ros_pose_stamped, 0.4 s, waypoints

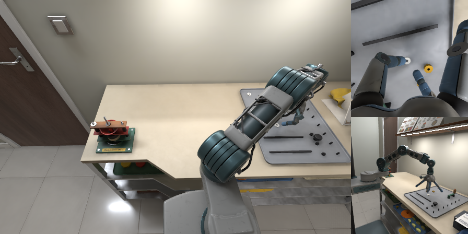R 509 -398 58, -1 0 -100, 87 50 -1, 32, tips 0 -26 157, 124 0 138, 0 25 158, -124 0 138. Base. Head -3 52. Camera 16 158 734, 62 -3 -78, -5 -100 0
pose: {position: {x: 0.5089, y: -0.3985, z: 0.0576}, orientation: {x: -0.500, y: -0.866, z: 0.000, w: 0.005}}
gripper: {position: 0.0317}
thumb: {thumb_x: 0.0000, thumb_y: -0.0255, thumb_z: 0.1573}
index: {index_x: 0.1238, index_y: 0.0000, index_z: 0.1383}
middle: {middle_x: 0.0000, middle_y: 0.0252, middle_z: 0.1577}
ring: {ring_x: -0.1240, ring_y: 0.0000, ring_z: 0.1380}
base: {forward: 0.0000, left: 0.0000, turn_left: 0.000}
head: {pan: -0.050, tilt: 0.899}

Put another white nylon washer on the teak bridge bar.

pose: {position: {x: 0.5103, y: -0.4089, z: 0.0491}, orientation: {x: -0.500, y: -0.866, z: 0.002, w: 0.000}}
thumb: {thumb_x: 0.0000, thumb_y: -0.0256, thumb_z: 0.1573}
index: {index_x: 0.1239, index_y: 0.0000, index_z: 0.1380}
middle: {middle_x: 0.0000, middle_y: 0.0253, middle_z: 0.1577}
ring: {ring_x: -0.1242, ring_y: 0.0000, ring_z: 0.1376}
head: {pan: -0.049, tilt: 0.900}
